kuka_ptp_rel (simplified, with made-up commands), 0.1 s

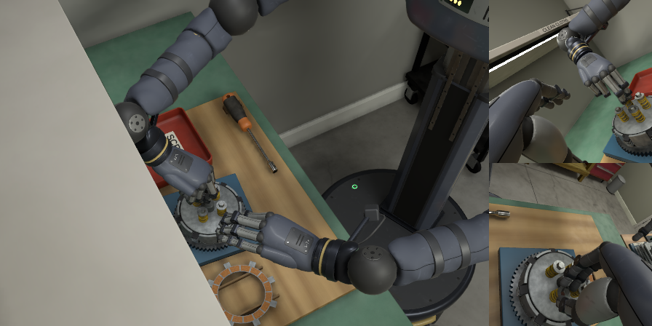R joints 53 29 -42 48 84 -97 -104, 571 -265 113, 0 0 -100, -38 93 0, 12, tips 17 33 124, 24 59 125, 6 61 126, -10 43 56, -22 42 51. L joints 45 10 -46 63 104 -45 -71, 610 -91 185, 15 -60 -78, -19 76 -62, 96, tips 15 12 123, 21 -106 124, 4 -106 125, -13 -107 122, -28 -104 102. Torso joints 859. Base. Camera 999 203 1117, -44 -36 -82, -63 78 0

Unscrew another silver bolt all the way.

R: GRIP(15.8)
